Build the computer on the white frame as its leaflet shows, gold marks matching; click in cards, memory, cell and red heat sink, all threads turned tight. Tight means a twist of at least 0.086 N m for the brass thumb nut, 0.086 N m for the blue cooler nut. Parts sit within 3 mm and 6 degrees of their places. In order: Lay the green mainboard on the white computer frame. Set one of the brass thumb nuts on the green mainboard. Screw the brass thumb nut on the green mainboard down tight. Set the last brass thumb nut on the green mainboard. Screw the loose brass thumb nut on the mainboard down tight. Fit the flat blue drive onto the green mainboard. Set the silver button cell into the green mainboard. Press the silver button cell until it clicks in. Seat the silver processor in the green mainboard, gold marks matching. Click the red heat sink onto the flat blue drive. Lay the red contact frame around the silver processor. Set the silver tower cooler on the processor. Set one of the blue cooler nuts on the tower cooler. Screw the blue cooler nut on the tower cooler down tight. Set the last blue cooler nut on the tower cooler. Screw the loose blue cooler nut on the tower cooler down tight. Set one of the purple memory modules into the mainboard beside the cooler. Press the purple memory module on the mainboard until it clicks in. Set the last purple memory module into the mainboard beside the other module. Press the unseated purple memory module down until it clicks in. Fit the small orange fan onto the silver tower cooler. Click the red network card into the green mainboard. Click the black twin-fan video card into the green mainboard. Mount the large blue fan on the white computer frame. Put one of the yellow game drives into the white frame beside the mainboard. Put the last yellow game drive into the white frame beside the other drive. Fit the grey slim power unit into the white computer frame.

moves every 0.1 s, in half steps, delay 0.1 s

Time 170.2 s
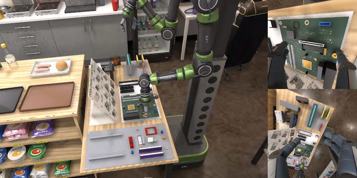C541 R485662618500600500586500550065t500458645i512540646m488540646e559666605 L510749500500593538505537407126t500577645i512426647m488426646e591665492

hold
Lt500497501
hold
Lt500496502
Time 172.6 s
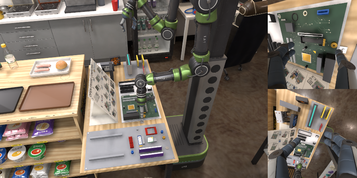C541 R485662618500600500586500550065t500458645i512540646m488540646e559666605 L503747496499593538503538407112t500575646i512445647m488446647e587666493

L506502490491494499500i500511500m500511500
L506502490491494499500i500511500m500511500
L505502491491494499500i500511500m500512500
L505504491491496499500i500512500m500512500
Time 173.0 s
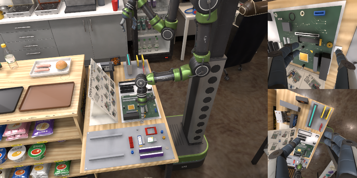C541 R485662618500600500586500550065t500458645i512540646m488540646e559666605 L504747494498594533506533406100t500575646i512458647m488459647e587666493

L505504491492494498500i500512500m500512500
L506504490492494498500i500513500m500513500
L505502489491494499500i500513500m500513500
L505502491491496499500t500496501i500503499m500503499
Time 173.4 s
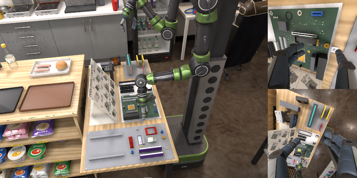C541 R485662618500600500586500550065t500458645i512540646m488540646e559666605 L505748492499596528509528405086t500575646i512471647m488473647e587666493

L505502491491496499500t500480504i500510496m500510496
L505502491491494499500t500494500i500505500m500503500
L505502489491494499500t500493498i500504501m500503501
L506504490491494499500t500497497
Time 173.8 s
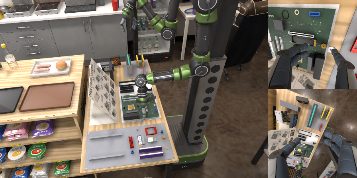C541 R485662618500600500586500550065t500458645i512540646m488540646e559666605 L505748491498597523512523404063t500562649i512482645m488483645e587666492

L505504491493494500500t500493498
L505504491491494499500t500490499
L505502491491494499500t500489500
L505502491492496498500t500488500
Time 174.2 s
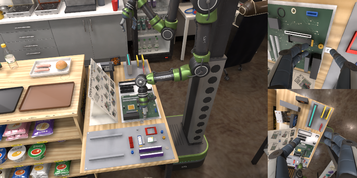C541 R485662618500600500586500550065t500458645i512540646m488540646e559666605 L506749489498598518516519403057t500556645i512482647m488483647e587666492

L505502491492496498500t500488500
L505502489491494499500t500488500
L505504489491494499500t500488500
L506504490491494499500t500488500
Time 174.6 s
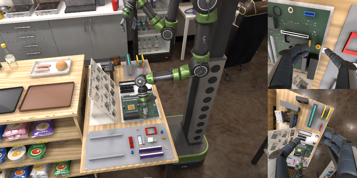C541 R485662618500600500586500550065t500458645i512540646m488540646e559666605 L507750488499599514519514403043t500542646i512482647m488483647e586666492

L505504491491496499500t500488500
L505502491491494499500t500488500
L505502491491494499500t500488500
L505502491491494499500t500488496i500510496m500510496
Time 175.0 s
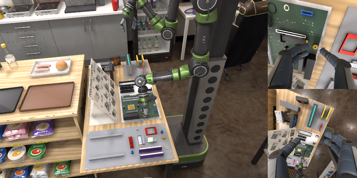C541 R485662618500600500586500550065t500458645i512540646m488540646e559666605 L507751486499600508522508403028t500527646i512482647m488483647e586666492

L505504491t500497500i500501500m500499500
L504506493496496500500t500494498i500504499m500504499
L503508495t500501502i500495502m500495502
L504510498
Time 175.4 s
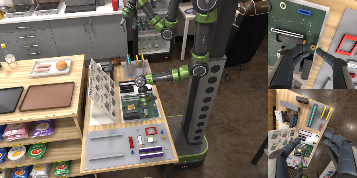C541 R485662618500600500586500550065t500458645i512540646m488540646e559666605 L508751484499600504525504403016t500518644i512486646m488486646e585666492

L503512499
L502512501
L502512501
L500512500
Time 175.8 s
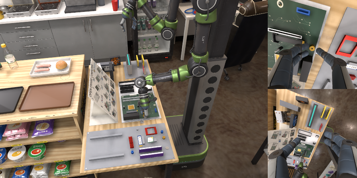C541 R485662618500600500586500550065t500458645i512540646m488540646e559666605 L508753484499600504525504403020t500519646i512483647m488483647e584666492

L501510498
L501508498
L503506499
L502504501
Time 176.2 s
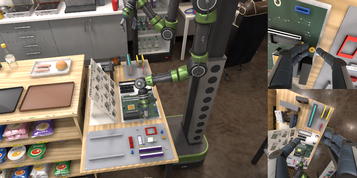C541 R485662618500600500586500550065t500458645i512540646m488540646e559666605 L508755484499600504525504403020t500519646i512482647m488483647e583666492

hold
hold
hold
Lt500494500i500506500m500505500
hold
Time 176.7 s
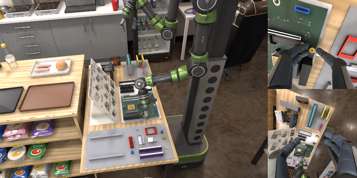C541 R485662618500600500586500550065t500458645i512540646m488540646e559666605 L508756484499600504525504403019t500519646i512483647m488483647e583666492

Lt500494500i500506500m500506500
Lt500500499i500506500m500506500
Lt500500499i500506499m500506499
Lt500495498i500503499m500503499
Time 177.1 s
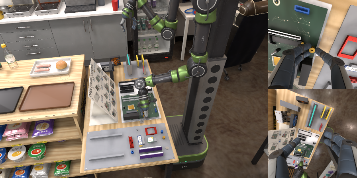C541 R485662618500600500586500550065t500458645i512540646m488540646e559666605 L508756484499600504525504403010t500516646i512489648m488489647e583666492

Lt500487496i500507497m500506497
Lt500480492i500511495m500511495
Lt500479491i500513494m500513494
L502500501t500481491
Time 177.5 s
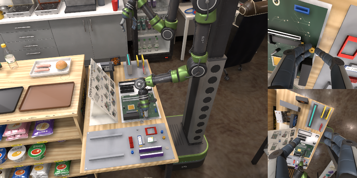C541 R485662618500600500586500550065t500458645i512540646m488540646e559666605 L508756484499600504525504403007t500513645i512490647m488490647e583666492

Li500513494m500514494
hold
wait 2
L502498501500506500500
L502498501500516500500
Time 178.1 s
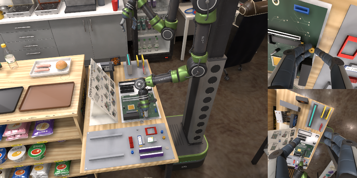C541 R485662618500600500586500550065t500458645i512540646m488540646e559666605 L508756484499600504525504403006t500513645i512491647m488490646e583666492

L502498501500526500500
L502498501500536500500
L502498501500544500500
L502498501500548500500
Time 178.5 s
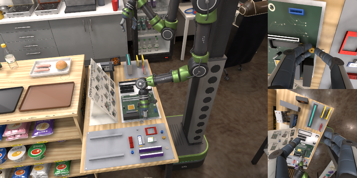C541 R485662618500600500586500550065t500458645i512540646m488540646e559666605 L508756484500600504510504401006t500513645i512490647m488490646e585666492

L502498501500548500500
L502498501500548500500
L502498501499544502500i500514493m500512494
L502498501499534502500
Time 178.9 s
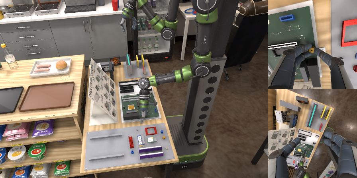C541 R485662618500600500586500550065t500458645i512540646m488540646e559666605 L508756484501600504483504402005t500513645i512490647m488491646e588665492

L502498501500522500500
L502498501500512500500
hold
hold
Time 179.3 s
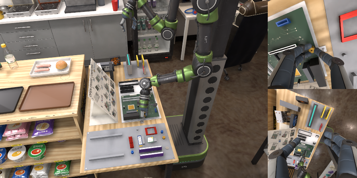C541 R485662618500600500586500550065t500458645i512540646m488540646e559666605 L507756484502600503471504404005t500513645i512489647m488492646e591665491

hold
L503498502502500501500t500491497i500508497m500506498
L503498502502498501500t500499500i500500501m500501500
L502498501500496500500t500501500i500498500m500499500
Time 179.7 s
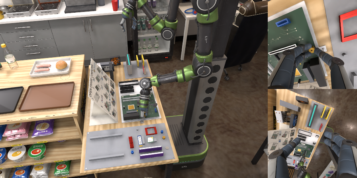C541 R485662618500600500586500550065t500458645i512540646m488540646e559666605 L507756484501600504471504404006t500513645i512489647m488491646e591665491

L502500501500494500500t500502500i500497500m500497500
L502496501t500503499i500496499m500496499
L503492499t500505500i500493500m500492500
L503484499t500506500i500495500m500492500
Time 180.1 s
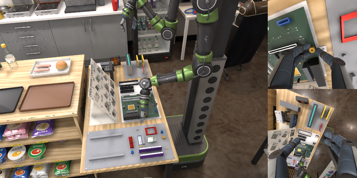C541 R485662618500600500586500550065t500458645i512540646m488540646e559666605 L507756484501600504473504404013t500517645i512486647m488488646e590665491

L503480499t500502500m500495501
L503476499
L502476501
hold
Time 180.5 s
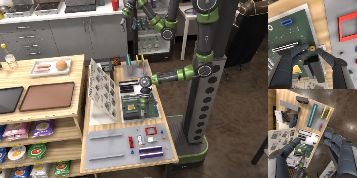C541 R485662618500600500586500550065t500458645i512540646m488540646e559666605 L508752484501600504473504404022t500520645i512482647m488482647e592665491

hold
hold
L501498498
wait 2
L509496489500492500500t500501500i500498500m500498500
L519494477500482500500
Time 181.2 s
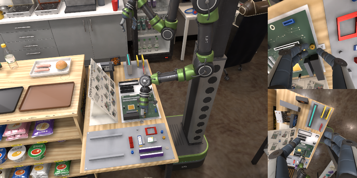C541 R485662618500600500586500550065t500458645i512540646m488540646e559666605 L507751484501600504473504404021t500520645i512482647m488482647e592665491

L532494456498466499500
L542494439497454501500t500501500
L554496423497440501500
L562498411497432501500
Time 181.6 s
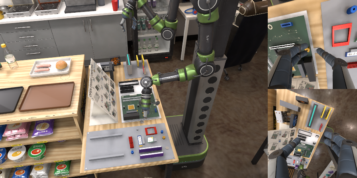C541 R485662618500600500586500550065t500458645i512540646m488540646e559666605 L511750478501600504489504401024t500521645i512480647m488480647e594664493

L566500404497426498500
L568500401497424498500
L570500402497424498500
L569500404496424500500
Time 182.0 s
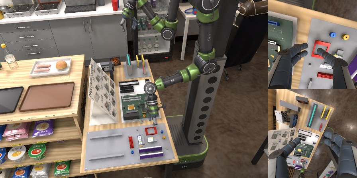C541 R485662618500600500586500550065t500458645i512540646m488540646e559666605 L522750463500600503530503405025t500521645i512480647m488480647e596664497

L563502409497430498500
L555506421497438498500
L541512441497452498500
L530516459497464498500
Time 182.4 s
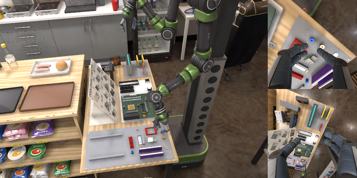C541 R485662618500600500586500550065t500458645i512540646m488540646e559666605 L532750448499600502565502424025t500521645i512480647m488480647e591665501

L517516475497476498500
L509514485498486499500
hold
hold
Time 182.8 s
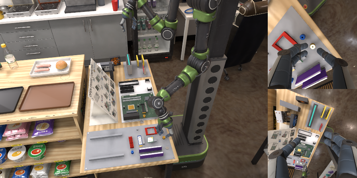C541 R485662618500600500586500550065t500458645i512540646m488540646e559666605 L536753442500600500577500437025t500521645i512480647m488480647e587665500

hold
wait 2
L503508499500498500500
L503518499497498501500
L503528499
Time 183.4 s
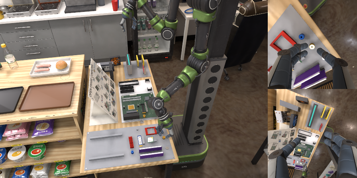C541 R485662618500600500586500550065t500458645i512540646m488540646e559666605 L536754442500600500578500438025t500521645i512480647m488480647e587665500

L502528501
L502524501
L502516501
L503508499
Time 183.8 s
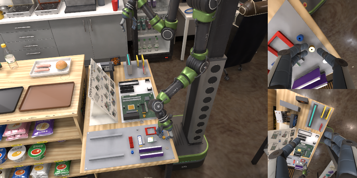C541 R485662618500600500586500550065t500458645i512540646m488540646e559666605 L536759442500600499579499438025t500521645i512480647m488480647e586665499

hold
hold
Lt500496500i500505500m500505500
Lt500495500m500506500
Lt500495500i500506500
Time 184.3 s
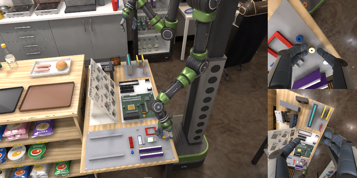C541 R485662618500600500586500550065t500458645i512540646m488540646e559666605 L536759442500600499579500438024t500521645i512480647m488481647e585666499

Lt500495500i500505500m500506500
Lt500495500i500505500m500506500
Lt500495500i500505500m500506500
Lt500500499i500506500m500506500
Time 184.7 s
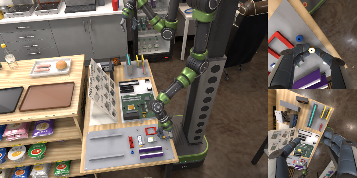C541 R485662618500600500586500550065t500458645i512540646m488540646e559666605 L536759442500600499579500438011t500514646i512486647m488488647e585666499

Lt500497499i500503499m500503499
Lt500491496i500505497m500506497
Lt500486494i500508496m500508496
Lt500486494m500509496
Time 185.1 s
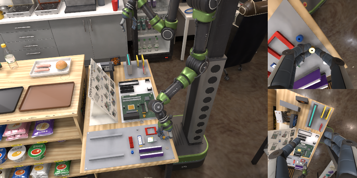C541 R485662618500600500586500550065t500458645i512540646m488540646e559666605 L536759442500600499579500438008t500514645i512488647m488490647e585666499

Li500509496
hold
Lt500489496
hold
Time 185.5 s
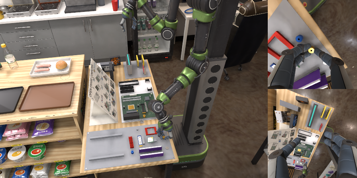C541 R485662618500600500586500550065t500458645i512540646m488540646e559666605 L536760442500600499579500438006t500512644i512488646m488490647e585666499

hold
L501488503500508500500
L498474508500516500500
L487456520500530500500
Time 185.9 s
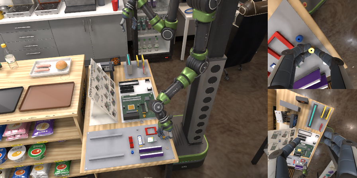C541 R485662618500600500586500550065t500458645i512540646m488540646e559666605 L536759442500600499578500437006t500512645i512488646m488490647e586665499

L477448537500542500500
L464450562500554500500
L456460583500562500500
L451474599502568501500
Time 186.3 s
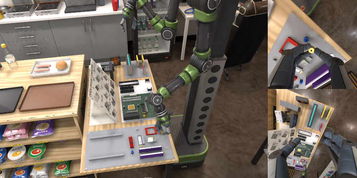C541 R485662618500600500586500550065t500458645i512540646m488540646e559666605 L533752447500600499563499422006t500512645i512488646m488490647e592665501

L450486605502570501500
L455494608502570501500
L459498609502568501500
L467500611502570501500
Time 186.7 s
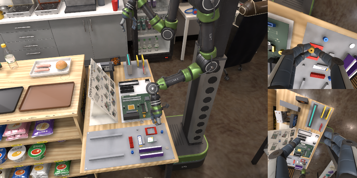C541 R485662618500600500586500550065t500458645i512540646m488540646e559666605 L524748464500600499528499404006t500512645i512488646m488490647e599663497

L471500612503570499500
L478500613503570499500
L479500614503570499500
L485500615502570501500
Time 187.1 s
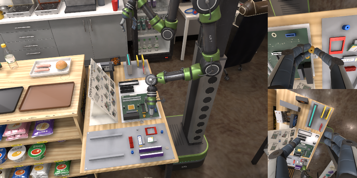C541 R485662618500600500586500550065t500458645i512540646m488540646e559666605 L519748482500600499488499401006t500512645i512488646m488490647e601663489

L492500617502570501500
L497500616502568501500
L503500617503568499500
L508500617503570499500
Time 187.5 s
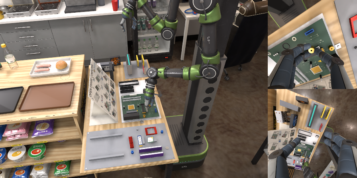C541 R485662618500600500586500550065t500458645i512540646m488540646e559666605 L517748502500600499450499413006t500512645i512488646m488490647e599663482

L514500619503570499500m500510495
L519500618503570499500
L525500616503568499500
L526502607503562499500
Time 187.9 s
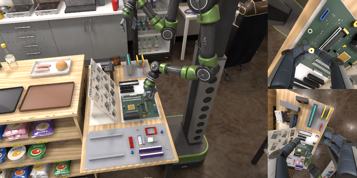C541 R485662618500600500586500550065t500458645i512540646m488540646e559666605 L518748521500600499420499440006t500512645i512488646m488490646e593664478

L526504596503556499500
L522510572503544499500
L518514551503534499500
L512516531503522499500
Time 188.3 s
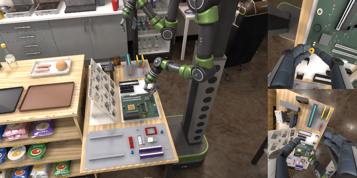C541 R485662618500600500586500550065t500458645i512540646m488540646e559666605 L522749537500600499405500469006t500512645i512488646m488490646e588664478

L508512517
L505508508500506500500
hold
L500500500500502500500
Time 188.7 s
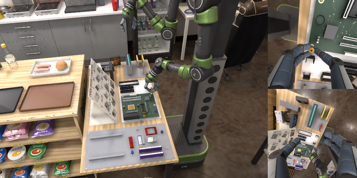C541 R485662618500600500586500550065t500458645i512540646m488540646e559666605 L523751542500600500402500479006t500512645i512488646m488490646e586665479

hold
L501498498
hold
L503500499
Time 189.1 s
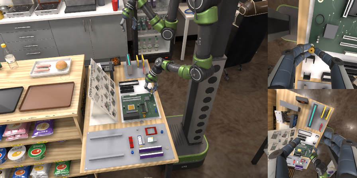C541 R485662618500600500586500550065t500458645i512540646m488540646e559666605 L523751542500600500402500480006t500512645i512488646m488490646e586665479

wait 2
L503500499
L504502498
L504504498
L504508498
L503510499
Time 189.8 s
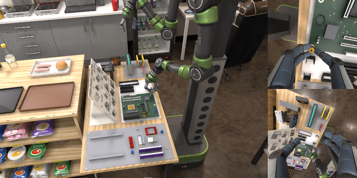C541 R485662618500600500586500550065t500458645i512540646m488540646e559666605 L523752542500600500402500480006t500512645i512488646m488490646e586665479

L501512498
L500512500
L501512498
L503510499
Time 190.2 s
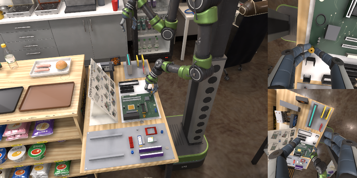C541 R485662618500600500586500550065t500458645i512540646m488540646e559666605 L523754541500600500402500480006t500512645i512488646m488490646e586665480

L503508499
hold
L503506499
L504504498
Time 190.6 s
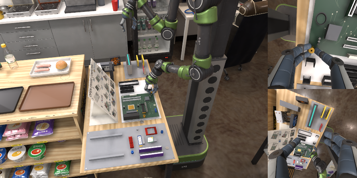C541 R485662618500600500586500550065t500458645i512540646m488540646e559666605 L523755542500600500402500480006t500512645i512489646m488490646e586665480

L503498499
L504498498
Lt500488495m500509497
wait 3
Li500507498
Lt500494498i500503499m500504498
Lt500501500i500500499m500499500
Lt500502500i500498500m500498500
Lt500503500i500497500m500497500
Lt500503500i500496500m500496500
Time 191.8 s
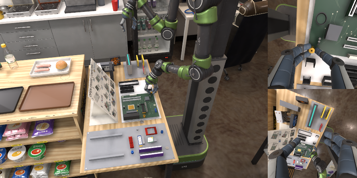C541 R485662618500600500586500550065t500458645i512540646m488540646e559666605 L523756542500600500402500480009t500515646i512488646m488489647e586665480

Lt500506500i500494500m500491500
hold
Li500496501m500495500
Lt500501500
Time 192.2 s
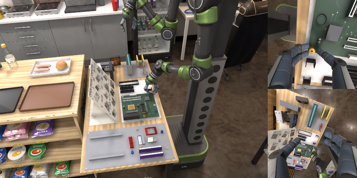C541 R485662618500600500586500550065t500458645i512540646m488540646e559666605 L523756541500600500402500480021t500520646i512483646m488482646e586665480

hold
L503498499499496506500
L506496501496492514500
L508496502492486521500
L511496505490482527500
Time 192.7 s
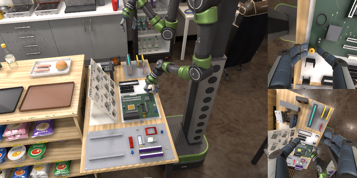C541 R485662618500600500586500550065t500458645i512540646m488540646e559666605 L523755541497600499403497478024t500521646i512481647m488480647e585665480

L511496505488478530500
L513496506489476533500
L513494506489476533500
L512494507489476533500
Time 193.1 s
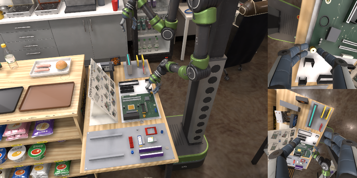C541 R485662618500600500586500550065t500458645i512540646m488540646e559666605 L525755542482598492408480468024t500521646i512481647m488480647e582665481

L514496499490482527500
L519498493494488517500
L518500485
hold
